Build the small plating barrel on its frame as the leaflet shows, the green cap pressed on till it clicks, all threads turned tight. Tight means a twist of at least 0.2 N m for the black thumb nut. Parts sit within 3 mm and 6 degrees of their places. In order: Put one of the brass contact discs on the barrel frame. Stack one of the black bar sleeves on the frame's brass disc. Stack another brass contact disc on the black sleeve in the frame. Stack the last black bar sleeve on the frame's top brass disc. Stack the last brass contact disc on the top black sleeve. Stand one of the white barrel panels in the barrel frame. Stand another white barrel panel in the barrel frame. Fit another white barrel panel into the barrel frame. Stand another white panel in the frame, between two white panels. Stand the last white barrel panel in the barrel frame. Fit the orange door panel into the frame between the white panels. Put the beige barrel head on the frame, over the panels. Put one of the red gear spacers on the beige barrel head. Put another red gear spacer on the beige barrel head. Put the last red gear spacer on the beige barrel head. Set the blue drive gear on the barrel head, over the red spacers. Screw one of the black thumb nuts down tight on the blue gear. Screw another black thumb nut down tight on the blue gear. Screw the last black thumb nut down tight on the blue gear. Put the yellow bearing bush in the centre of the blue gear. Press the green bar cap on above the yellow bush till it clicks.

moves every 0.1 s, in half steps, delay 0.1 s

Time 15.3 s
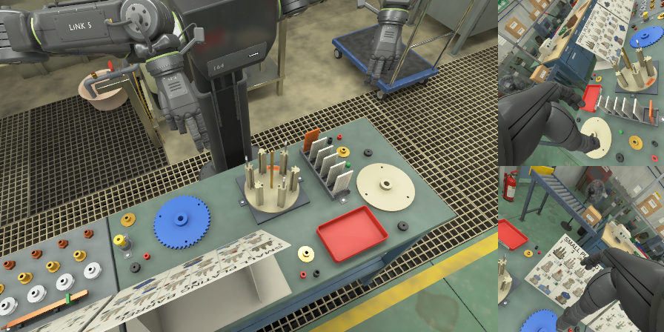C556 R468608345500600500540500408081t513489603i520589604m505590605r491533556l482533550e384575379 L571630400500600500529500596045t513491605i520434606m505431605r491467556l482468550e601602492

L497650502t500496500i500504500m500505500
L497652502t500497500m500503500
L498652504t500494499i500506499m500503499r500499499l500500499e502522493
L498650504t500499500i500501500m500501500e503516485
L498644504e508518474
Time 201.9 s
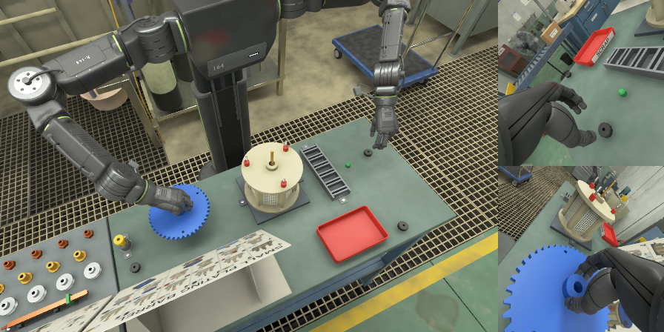C556 R441682341500600500600500507033t513514605i520560605m505560605r492535548l482534543e368612385 L591687397500600500495500600037t512485605i520436605m506436606r491466555l482467550e602612488

R580372532500496500500
R591380536500496500500
R602390540500496500500e544466449
R609398543500496500500e552458440
R617406544502496499500e569450432
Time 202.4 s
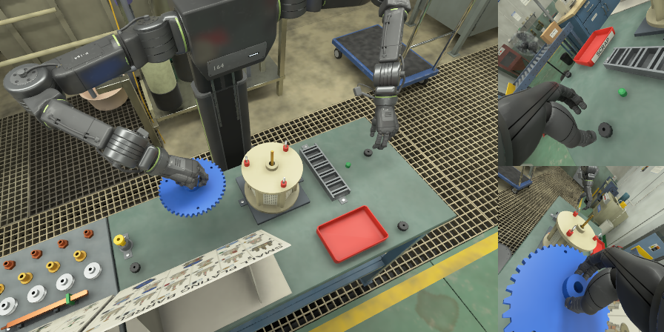C556 R457657347500600499600500510033t513514605i520560605m505560606r491535547l482535543e371609381 L591687397500600500495500600037t512485605i520436605m506436606r491466555l482467550e602612488

R622416547502496499500e577446430
R629428549502496499500e593444428
R633438551500496500500e603442431
R636454552499496498500e614446435
R636472552500496497500e622450442
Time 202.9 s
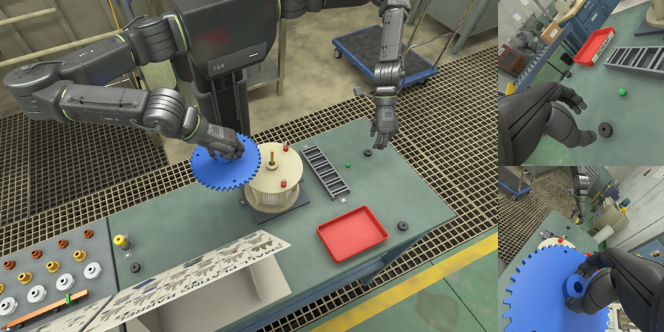C556 R481641355499600500599501512033t513514605i520560605m505560606r491535547l482535543e387598367 L592687397500600500495500600037t512485605i520436605m506436606r491466555l482467550e602612488

R625494547500496497500
R609518543500496497500
R577538531
R547548522
R521538511500498497500
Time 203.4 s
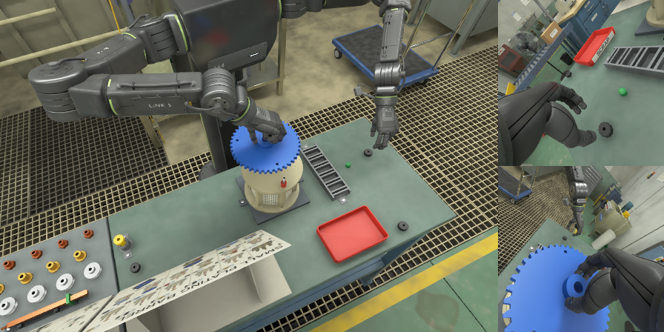C556 R505641364499600500599501515033t513514605i520560605m505560606r491535547l482535543e408591358 L592687397500600500495500600037t512485605i520436605m506436606r491466555l482467550e602612488

hold
hold
hold
hold
hold
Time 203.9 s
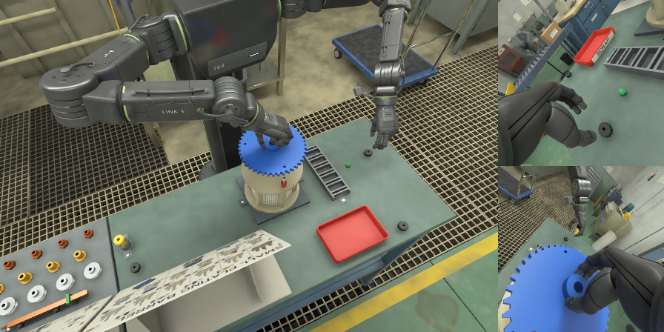C556 R508646365500600500599500516033t513514605i520560605m505560606r491535547l482535543e412593356 L592687397500600500495500600037t512485605i520436605m506436606r491466555l482467550e602612488

R498498501
R497498500
hold
hold
R496498501
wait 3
R497502502500498500500
R498506504499496498500
R498514504
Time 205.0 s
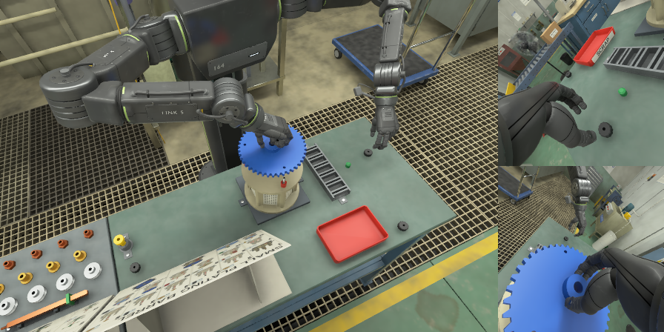C556 R508646365500600500599500516033t513514605i520560605m505560606r491535547l482535543e411593356 L592687397500600500495500600037t512485605i520436605m506436606r491466555l482467550e602612488

R497522502
R497530502500498500500e505510496
R497532502e508508497
R498532501
R498528501
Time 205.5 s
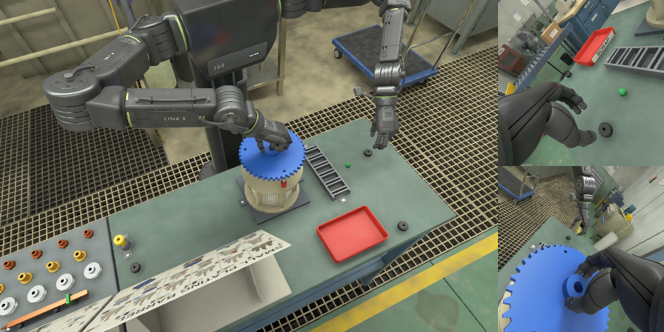C556 R508652365501600500598499518033t513514605i520560605m505560606r491535547l482535543e412595355 L592687397500600500495500600037t512485605i520436605m506436606r491466555l482467550e602612488

R498520501
R497514502
R497512502
R497512502
R497512502
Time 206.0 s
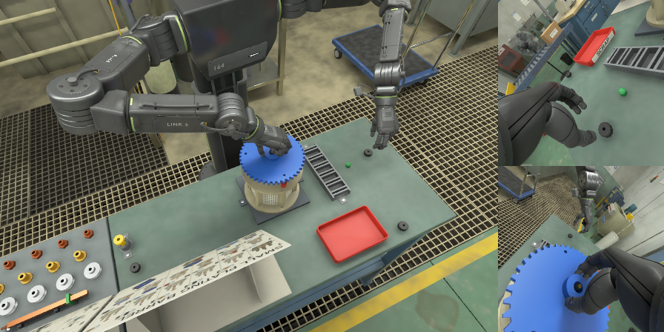C556 R508656365501600500598499518033t513514605i520560605m505560606r491535547l482535543e412597355 L592687397500600500495500600037t512485605i520436605m506436606r491466555l482467550e602612488

R498512501
R498510501
hold
hold
hold
